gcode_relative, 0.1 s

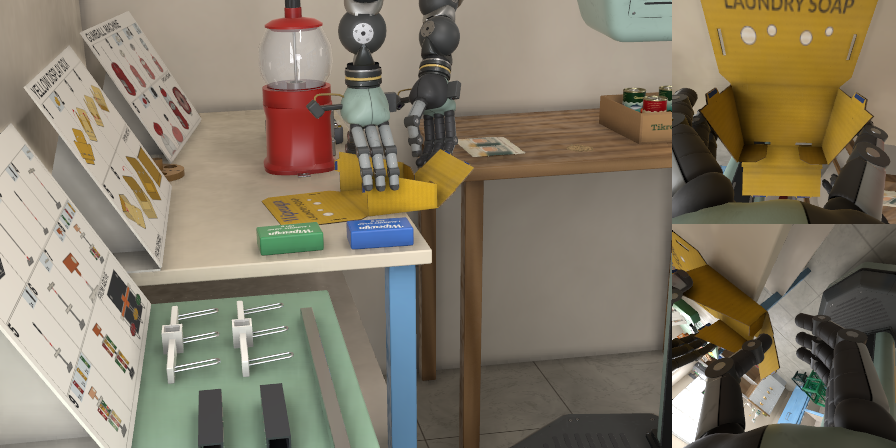R 376 -147 47, 15 56 -82, -57 -62 -53, 27, tips 0 -23 145, 23 21 147, 0 22 146, -23 22 147. L 481 3 51, 0 0 -100, 29 -96 0, 126, tips 0 90 135, 23 -94 134, 0 -85 139, -23 -85 140. Base. Camera 456 1525 460, 5 -95 -31, -100 -4 -3

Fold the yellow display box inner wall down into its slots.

T1 G91 G1 X-8.3 Y-1.6 Z-6.2 A3.5 B4.5 C-3.2 S27.3
T2 G91 G1 X-0.1 Y0.2 Z-0.5
T2 M100 (thumb) 0.0 -0.9 1.4
T2 M100 (middle) 0.0 0.6 1.6
T2 M100 (ring) 0.0 1.7 0.9
